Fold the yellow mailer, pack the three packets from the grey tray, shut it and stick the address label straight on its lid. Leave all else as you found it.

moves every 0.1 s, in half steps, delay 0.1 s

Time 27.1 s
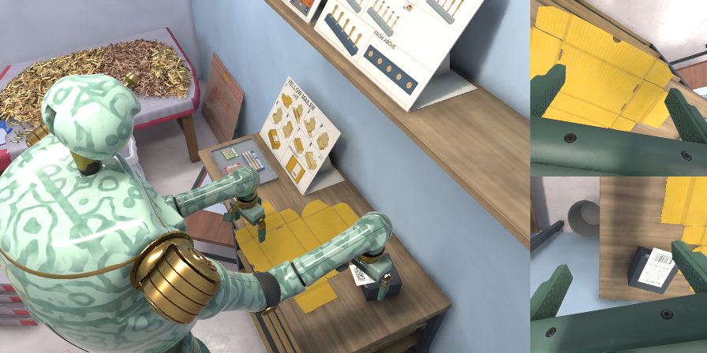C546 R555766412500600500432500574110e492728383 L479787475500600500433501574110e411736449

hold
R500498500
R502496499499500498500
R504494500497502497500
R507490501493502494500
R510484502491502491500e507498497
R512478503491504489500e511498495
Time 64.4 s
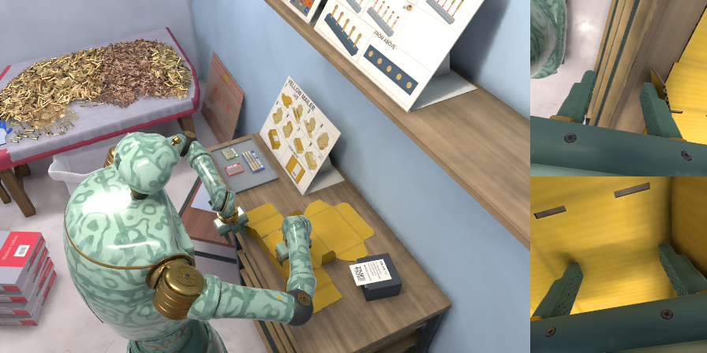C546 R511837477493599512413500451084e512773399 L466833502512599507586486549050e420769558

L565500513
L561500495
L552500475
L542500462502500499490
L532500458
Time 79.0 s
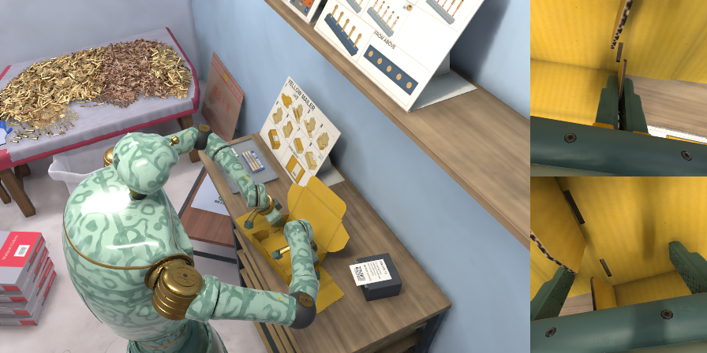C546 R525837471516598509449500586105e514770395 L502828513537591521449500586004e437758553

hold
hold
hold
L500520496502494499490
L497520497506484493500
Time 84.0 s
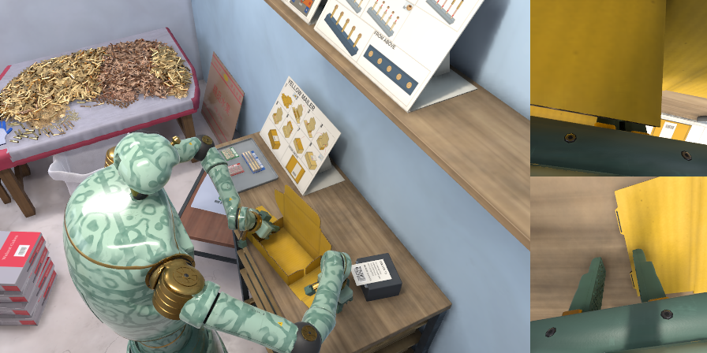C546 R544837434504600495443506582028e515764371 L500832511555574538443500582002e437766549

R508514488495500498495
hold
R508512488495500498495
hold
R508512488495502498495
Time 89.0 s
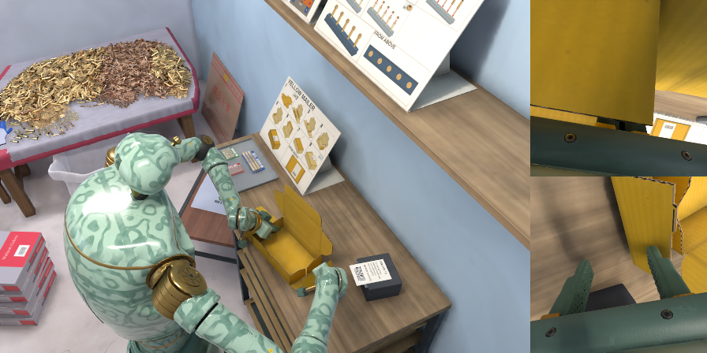C546 R538821447508584554448458574060e506765351 L500832511555574539442500582002e437766549

hold
hold
R501496526513504499500
R498492549526508495500
R492494556532510494500
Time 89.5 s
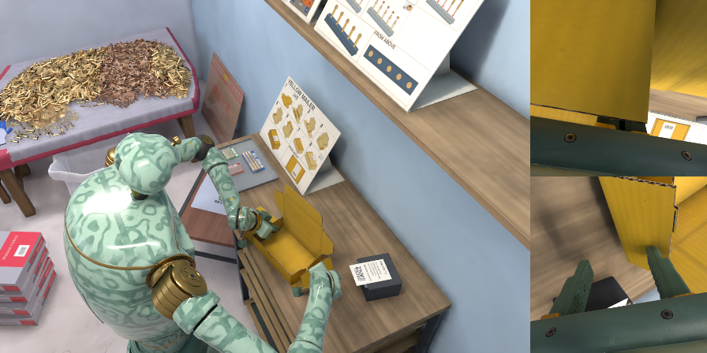C546 R538820450512578561449452572060e505766350 L500832511554574539442500581002e437766549

R485500550534514494500
R483506545532516493500
R481510541525516491489
R481504537512510493500
R480498533499504492487
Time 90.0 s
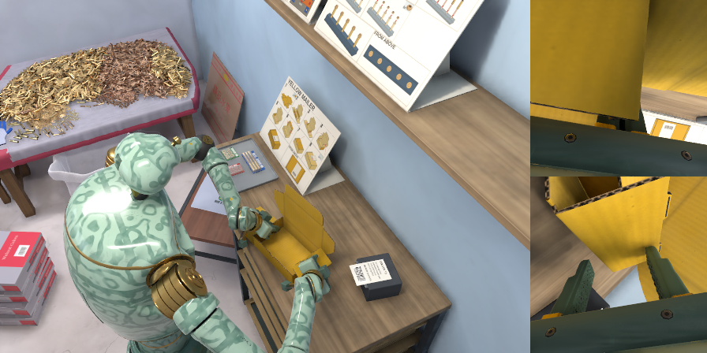C546 R534820462525559577454438563049e499776351 L500832511554574539442500581002e437766549

R479496531484500488500
R479502531474500481496
R484506527468500477500
R492512517468502477497
R497520508468500477500
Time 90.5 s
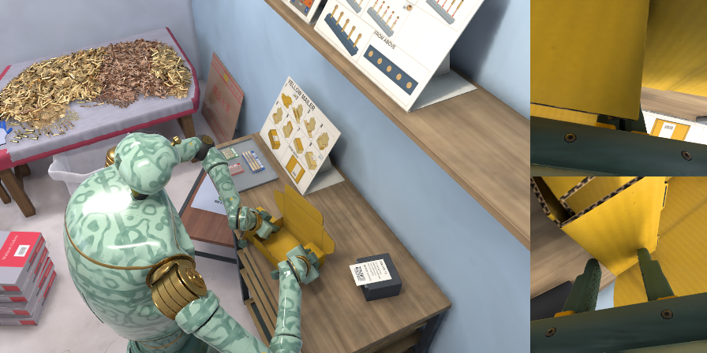C546 R529820469535567565446457573038e499784361 L500832511554574539442500581002e437766549

R499530503468500477497
R503532501468500477500
R503534501466500478500
R504532498466502478500
R505532496468502477500
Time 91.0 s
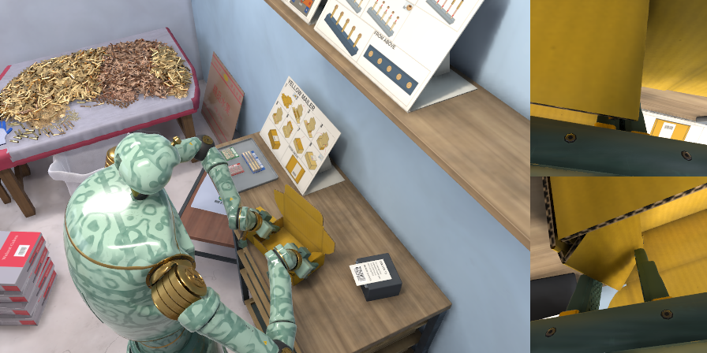C546 R528827470551574543441495580035e498790374 L500832511554574539442500582002e437766549

R508526494469500479500
R510522493471500480494
R510518493477500484500
R510520493484502489493
R510522493
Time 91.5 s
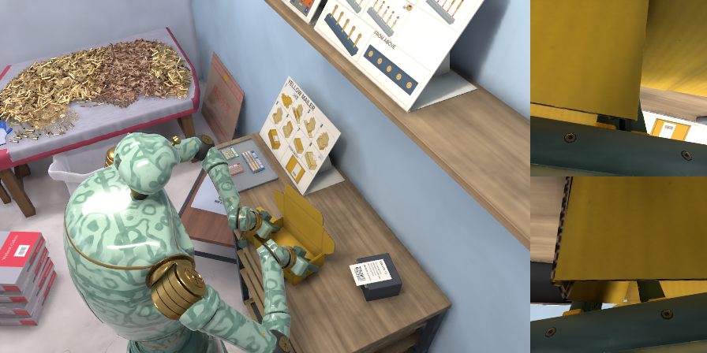C546 R530831468563572528441521578027e497793381 L500832511554574539442500582002e437766549

R507522495497502499490
R505520498498502501490
R504516498
hold
R503516501
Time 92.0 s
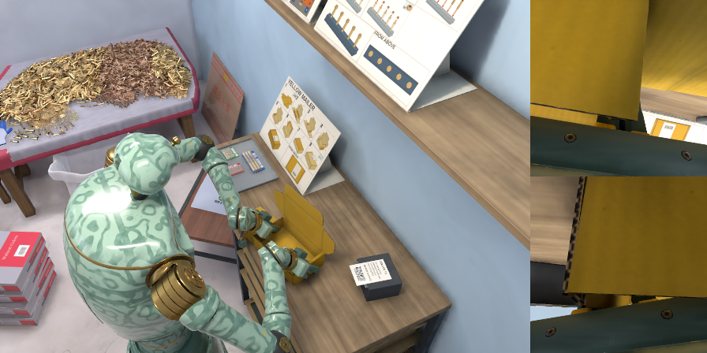C546 R531832467563573528441521578020e497793380 L500832511554574539442500582002e437766549

R503520501497504499495
R503524501497504499510
R501526502
R503530501497504497507
R503524501
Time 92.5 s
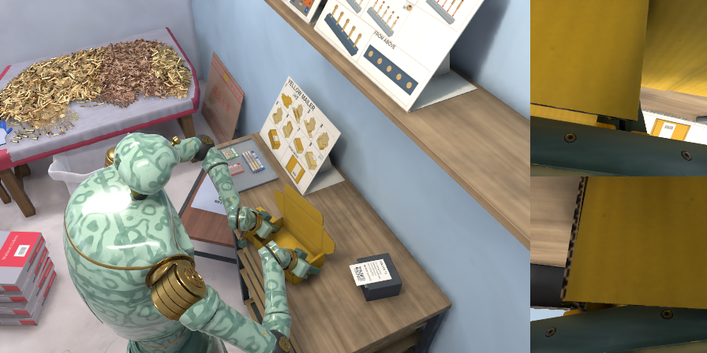C546 R530833467562574527441522578028e497793381 L500832511555574539442500582002e437766549

R503524501
R503524501
Re498500501
hold
hold
R508516503503500497497
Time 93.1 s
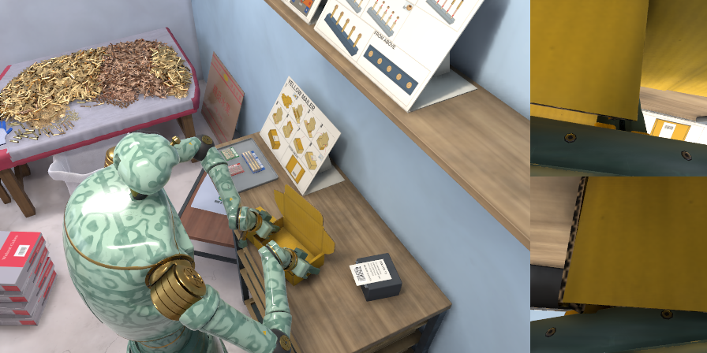C546 R530834467562574526441522577028e497792381 L500832511555574539442500582002e437766549

R511508504502496495500
R512504503504496494487
R512502503
hold
hold
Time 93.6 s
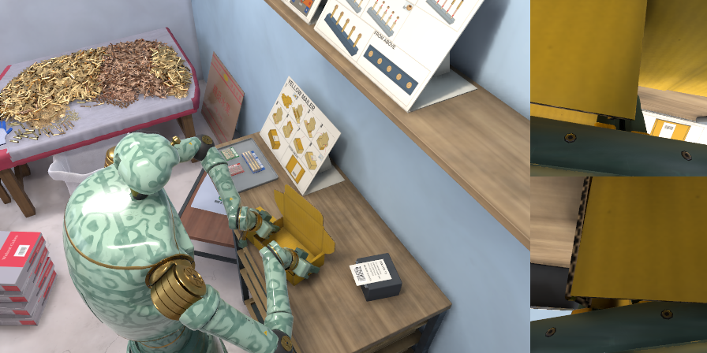C546 R531833468561574529438521576019e498791380 L500832511554575539442500582002e437766549

R507508501
R507512501
R507516501
R507518501
R507520501
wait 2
R509522500500502496490
R508522499
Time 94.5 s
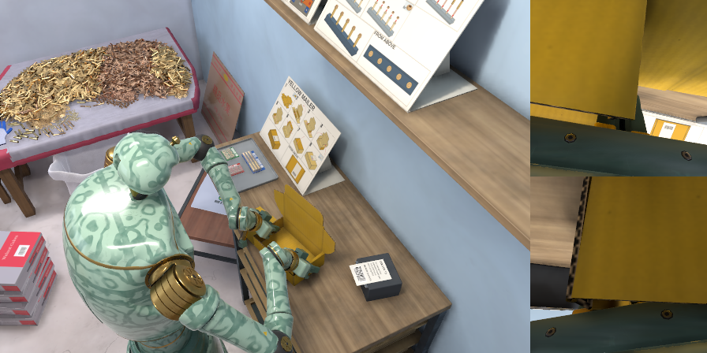C546 R531833468561574529438521576019e498791379 L500832511554575539442500582002e437766549

R510526498
R510528498494502492505
R512530497
R512532497
hold
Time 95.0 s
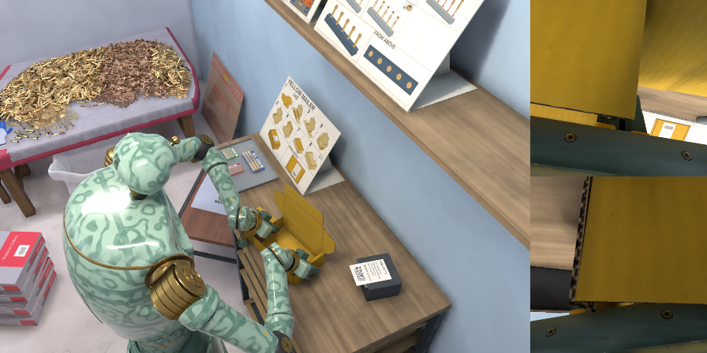C546 R531833468560574530438519576022e498791379 L500832511554575538442500582002e437766549

R510530498
hold
hold
R509528496499504494491
hold
R511526495
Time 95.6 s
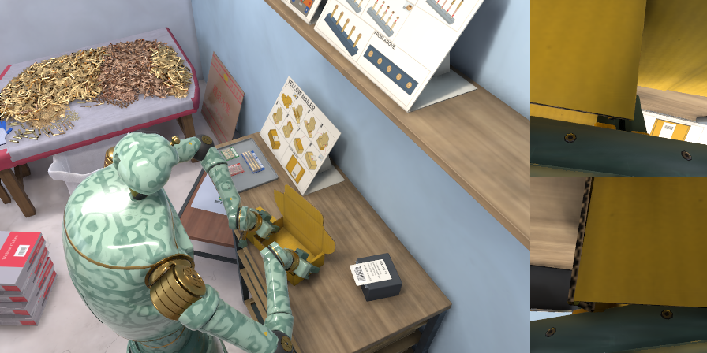C546 R531833468560575529437520575018e498791379 L500832511555575538442500582002e437766549

hold
R512528493
R512528493499502492510
R514528492
R514524492501502493500
hold
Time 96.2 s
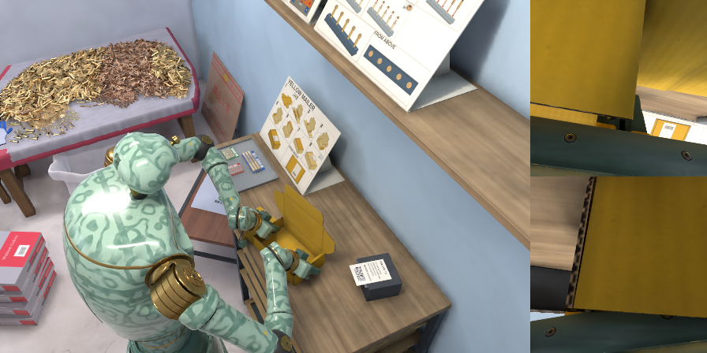C546 R531834467561575528438522576028e498791380 L500832511555575538442500582002e437766549

R514524492
hold
hold
R512522493504500494494 L504502500500500500500
hold
hold
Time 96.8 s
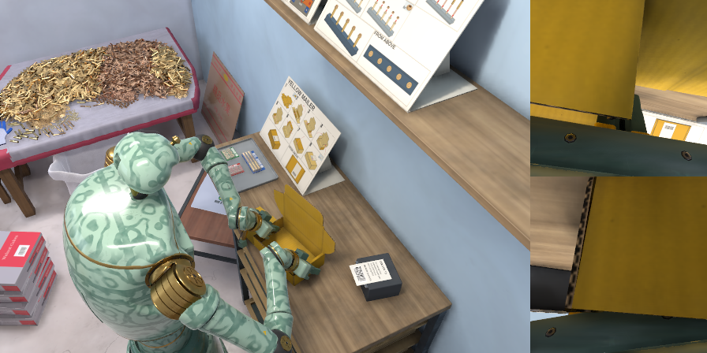C546 R531834467561575527439522576023e498792379 L500832511555575538443500582002e437766549

R512522493504500494500
hold
L502502499500500500500
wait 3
R509520496504500494494 L502502499500500500540
R506518499 L499500498499500503540
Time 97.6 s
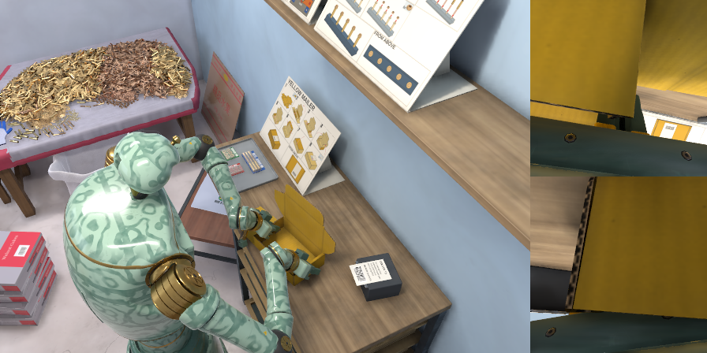C546 R531834467560575527439522576021e498792379 L500832511555575538443500582002e437766549

R506516499 L484490488498500505538
L470472481497500503500
L476444485
L488426499499498503493e503462516
L477436521493496514500e489450533
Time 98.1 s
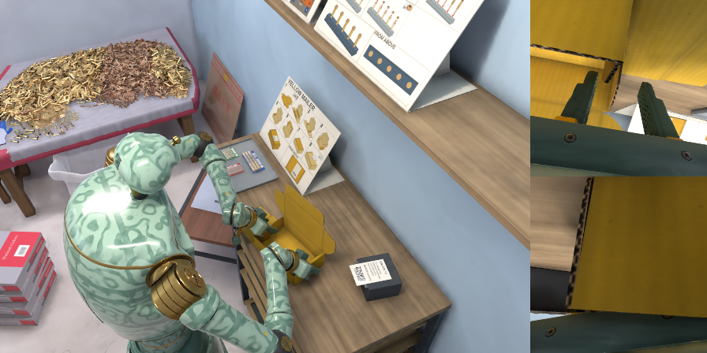C546 R531834467560575528438521576020e498792379 L495822508553577536443500582040e436762552

L453460543485496526473e463450549
L444488562482494534500
L450506570480494535487
L454516575480494535500
L455522577480494535500
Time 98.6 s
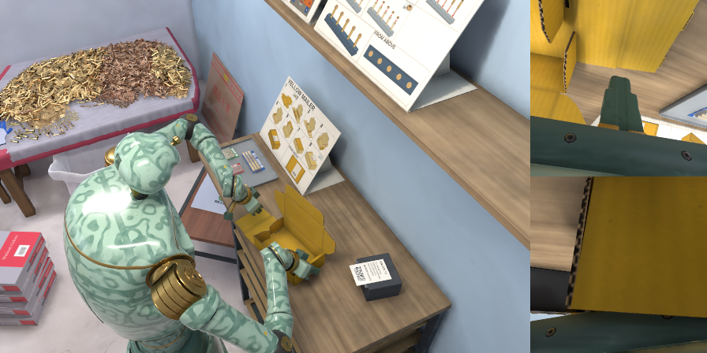C546 R531834467560575528438521576020e498792379 L482818523528593525440497580000e422752564

L456532570480494535500
L457546556480494533500
L460564533480494535500
L467572510483496531500
L482558499489498520500
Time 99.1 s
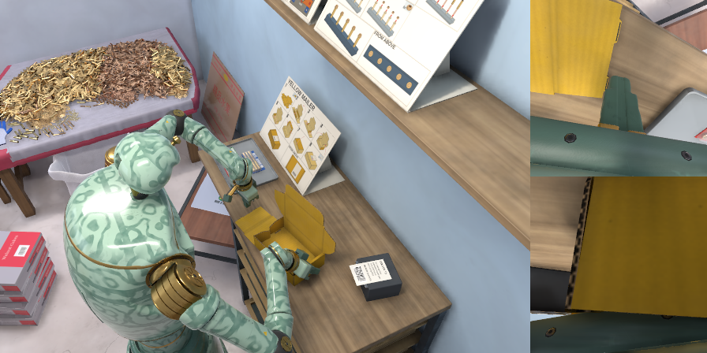C546 R531834467560575528438521576020e498792379 L471831535498600509438492578000e414755567

L493534499
L500518500
L502514499
hold
hold
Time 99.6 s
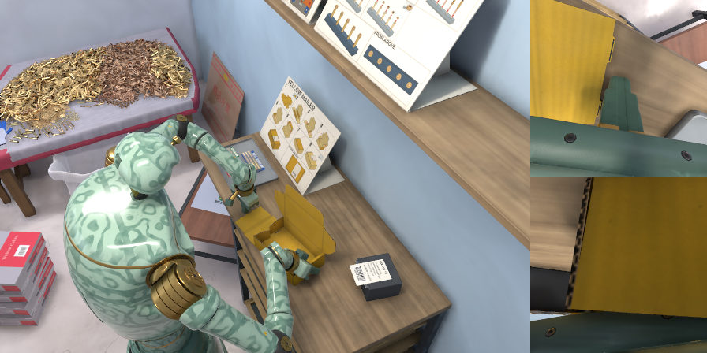C546 R531834467560575528438521576020e498792379 L470836534495600507438492578000e415757566

L505502496
L509500491
L513498485
L512498488
L508500492
hold
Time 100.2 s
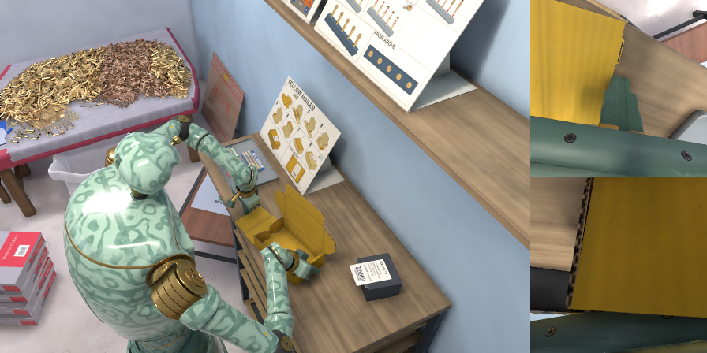C546 R531834467560575528438521576020e498792379 L471836533495600507438491578000e417758565

L507498495
L507494495
L507490495
L508488492
L509484490
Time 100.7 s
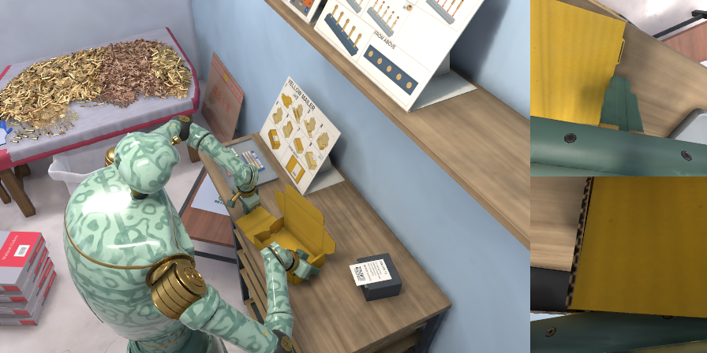C546 R531834467560575528438521576020e498792379 L471835533494600508438490578000e417757565

L509482490
L510482487493500494500
L511480486487500490500
L511480484478500486500
L512482484474502481500
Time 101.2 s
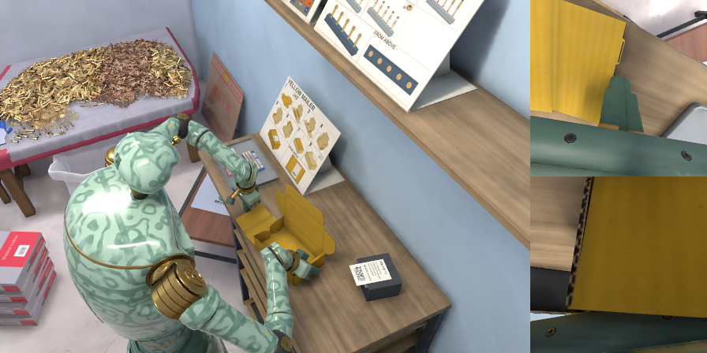C546 R531834467560575528439521576020e498792379 L472831532498600503438496578000e414755567

L513486481471502480500
L518488477472500477500
L525488472477498473500
L530488469482496469515
L528486474490494467500
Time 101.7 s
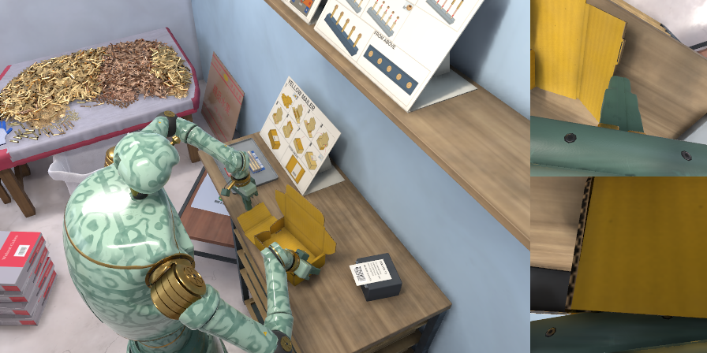C546 R531834467560575528439521576020e498792379 L476826528519597483440525576000e403757570

L521478488498492466538
L517476495505490467500
L518478496508488468522
L521482493510486469500
L522486490509488472500
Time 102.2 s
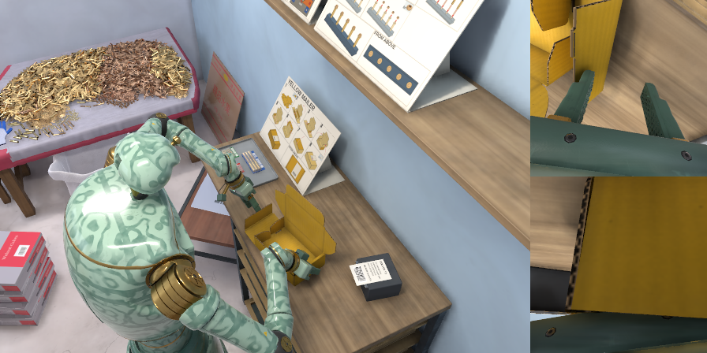C546 R531834467560575528439521576020e498792379 L481821525547587488443541572060e395759570

L516492491505492482500
hold
hold
L502502499500502500500
hold
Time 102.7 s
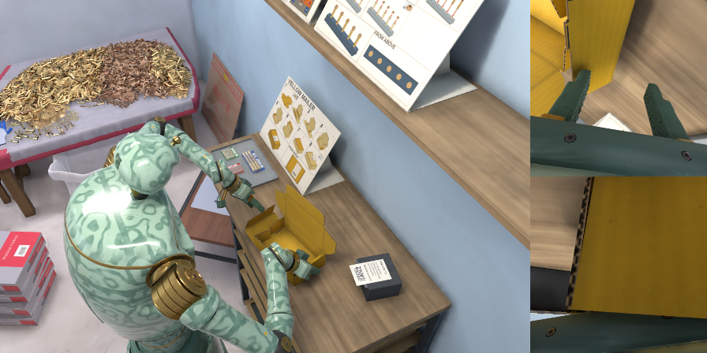C546 R531834467560575528439521576020e498792379 L483819524557582494444544570060e394761570

hold
L520498487499496487500
L541494473497490473500
L547496468496486467500e513546479
L543502468496484467500e510552474
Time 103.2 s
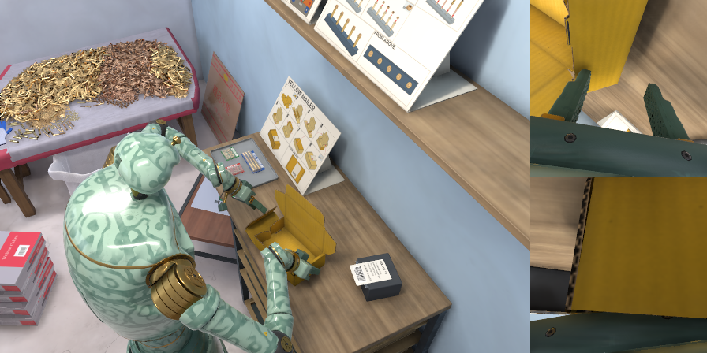C546 R531834467560575528438521576020e498792379 L488818521567574496447552567060e396767567

L538506468499484468500e510560467
L533508470503486472489
L529502472504490485500
L527494473508496499485
L528494470516498512500
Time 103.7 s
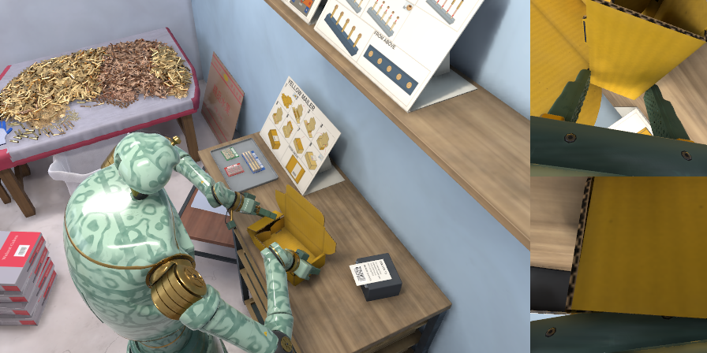C546 R531834467560575528439521576020e498791379 L496819513581559505451562562060e401780559

L526500471524500520481
L522506475529500522500e573510468
L513512485530500524497
L508520492531500526500
L505526496531500526497
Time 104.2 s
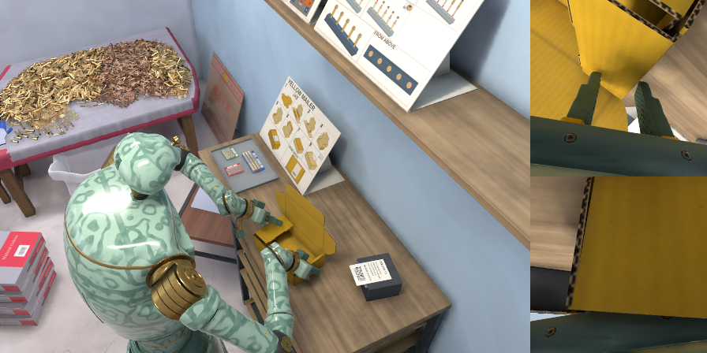C546 R531834467560575528439521576020e498792379 L501820507569569521442536573038e418783551

L502532499531500526500
L503536501531500526497e540510462
L502534504528500525500
L500530504530500524504
L497528508530500524500
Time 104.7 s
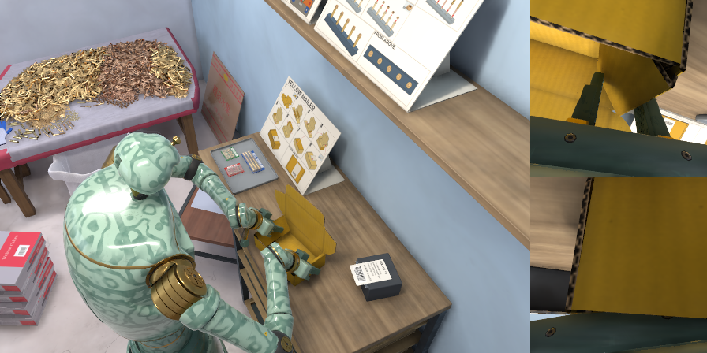C546 R531834467560575528439521576020e498792379 L501827507554574540438502579033e427786541

L496522511528500523492
L497516512521500517500
L496516511514500511492
L493520510e503500497
L492526506502498504494
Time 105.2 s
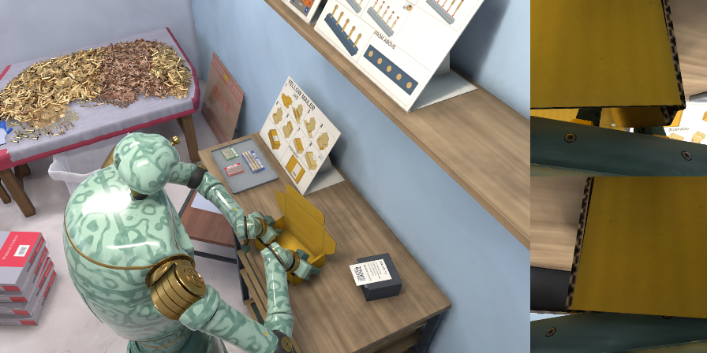C546 R531834467560575528439521576020e498791379 L500830509544572554440479577026e430788536

L493528505
L495532502502498504490
L495532504502500504500
L495534504
L495534504
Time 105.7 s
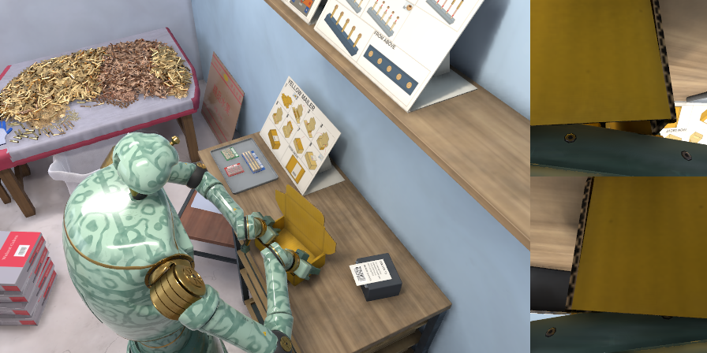C546 R531834467560575528439521576020e498791379 L499831510543572554439479577019e430788536

L495534504
L493536505
L494536507503500503510
L492536508
hold
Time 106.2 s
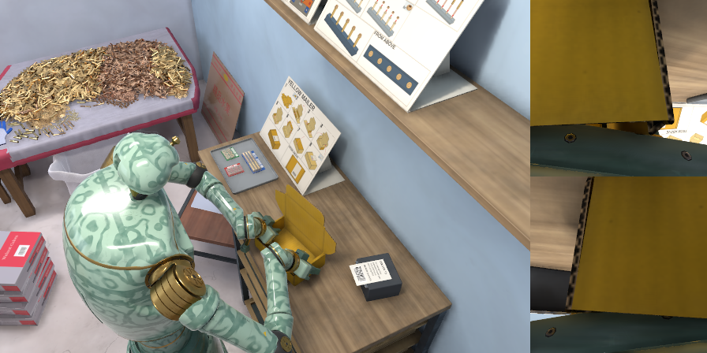C546 R531834467560575528439521576020e498792379 L499832510542574553440479577028e429788537

L493528510
hold
hold
hold
L498524510506500493495
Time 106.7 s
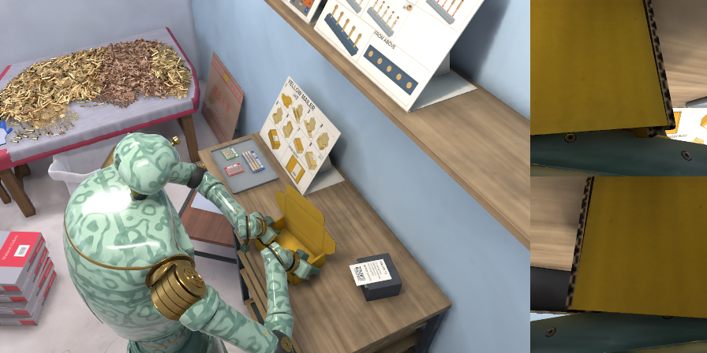C546 R531834467560575528439521576020e498792380 L498833510540575553440478577028e429788536

hold
L496524511508502492500
hold
hold
L497516508508500494496
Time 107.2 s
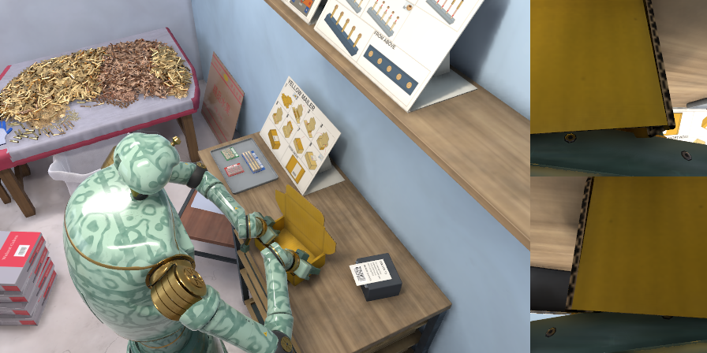C546 R531834467560575528439521576020e498792380 L498833510540576552441478577024e429788537

L499510507508500494490
L500506504
L500502504
hold
L501504506510502493493
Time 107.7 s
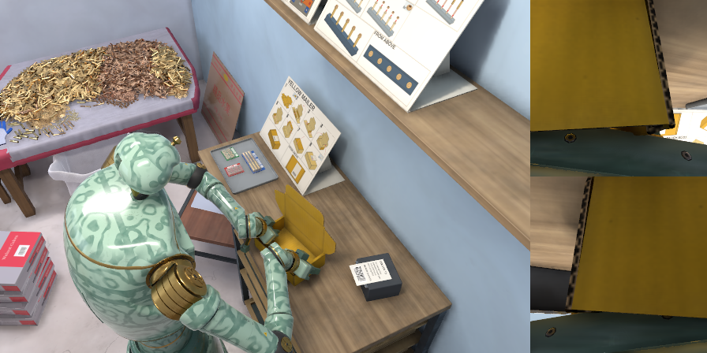C546 R531834467561574528438521576020e498792379 L498833510540576552440480577019e429788536

L501506506509502496504
L499510507
L499516507512500497504
L499522507512500497500
L499524507
L497528508
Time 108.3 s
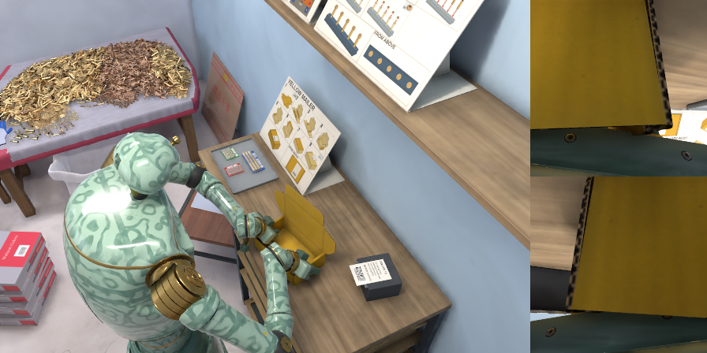C546 R531834467560575528438521576020e498791379 L498833510541576551440481578018e429788537

L498528510
L498530510512500497510
L496530511
L496526511
L496526511
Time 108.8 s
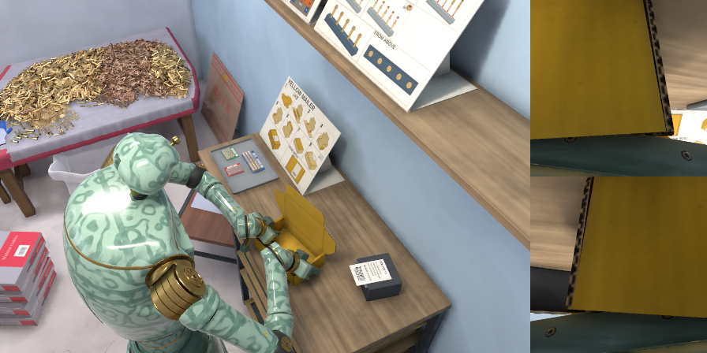C546 R531834467560575528438521576020e498791379 L498833510541576551440480578028e429788537

hold
hold
hold
L496528511509500496494
hold
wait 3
